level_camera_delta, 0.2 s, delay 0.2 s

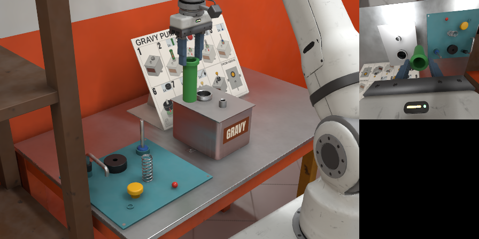R 31 436 1159, 0 100 0, -72 0 -69, 48. Base. Camera 1480, 0 47 88, 100 -1 0

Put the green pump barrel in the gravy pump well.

R539497569500500500495 B500500500
